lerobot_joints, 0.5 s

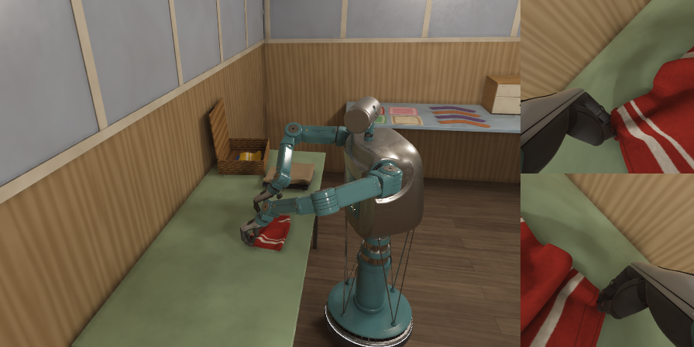R joints 105 20 -124 97 50 -65 111, 567 -115 21, 0 0 -100, 96 -28 0, 0, tips 12 39 124, 22 48 125, 4 50 125. L joints 99 26 -117 79 60 -38 59, 638 129 21, 0 0 -100, -96 28 0, 0, tips 14 -39 124, 22 -48 125, 5 -43 122. Torso joints 254. Base. Camera 671 1556 1040, -6 -90 -43, -100 8 -3
{"right_j1.pos": 105.4, "right_j2.pos": 19.9, "right_j3.pos": -123.9, "right_j4.pos": 96.8, "right_j5.pos": 50.4, "right_j6.pos": -65.3, "right_j7.pos": 111.3, "right_grip.pos": 0, "right_thumb_x.pos": 12.4, "right_thumb_y.pos": 38.5, "right_thumb_z.pos": 124.2, "right_index_x.pos": 21.6, "right_index_y.pos": 47.5, "right_index_z.pos": 124.8, "right_middle_x.pos": 3.9, "right_middle_y.pos": 50.4, "right_middle_z.pos": 125.5, "left_j1.pos": 99.5, "left_j2.pos": 26.3, "left_j3.pos": -116.6, "left_j4.pos": 79.0, "left_j5.pos": 59.9, "left_j6.pos": -37.6, "left_j7.pos": 58.9, "left_grip.pos": 0, "left_thumb_x.pos": 13.7, "left_thumb_y.pos": -39.4, "left_thumb_z.pos": 123.8, "left_index_x.pos": 22.0, "left_index_y.pos": -48.2, "left_index_z.pos": 125.0, "left_middle_x.pos": 4.6, "left_middle_y.pos": -42.7, "left_middle_z.pos": 122.1, "t1.pos": 254.0, "forward.pos": 0.0, "left.pos": 0.0, "turn_left.pos": 0.0}

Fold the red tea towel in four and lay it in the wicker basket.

{"right_j1.pos": 105.1, "right_j2.pos": 19.8, "right_j3.pos": -123.9, "right_j4.pos": 96.6, "right_j5.pos": 50.2, "right_j6.pos": -65.2, "right_j7.pos": 111.3, "right_grip.pos": 0, "right_thumb_x.pos": 20.5, "right_thumb_y.pos": 77.0, "right_thumb_z.pos": 103.2, "right_index_x.pos": 17.5, "right_index_y.pos": 24.1, "right_index_z.pos": 111.0, "right_middle_x.pos": 5.1, "right_middle_y.pos": 37.1, "right_middle_z.pos": 118.2, "left_j1.pos": 99.1, "left_j2.pos": 26.3, "left_j3.pos": -116.6, "left_j4.pos": 78.9, "left_j5.pos": 59.6, "left_j6.pos": -37.5, "left_j7.pos": 59.1, "left_grip.pos": 0, "left_thumb_x.pos": 20.3, "left_thumb_y.pos": -75.7, "left_thumb_z.pos": 103.8, "left_index_x.pos": 17.8, "left_index_y.pos": -22.0, "left_index_z.pos": 110.5, "left_middle_x.pos": 4.9, "left_middle_y.pos": -35.8, "left_middle_z.pos": 117.7, "t1.pos": 253.9, "forward.pos": 0.0, "left.pos": 0.1, "turn_left.pos": 0.0}
